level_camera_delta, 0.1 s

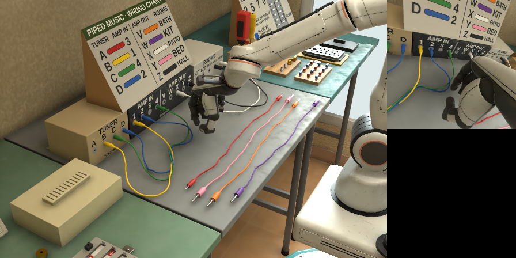R 23 745 1222, -15 98 -9, -40 2 92, 7, tips 24 46 155, 25 88 156, 9 61 105, -14 57 93, -30 57 83. Base. Camera 800, 0 52 85, 100 0 0

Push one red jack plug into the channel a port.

R497504438497475499499t500499500i500500500m500500500r500500500l500499500 B500500500
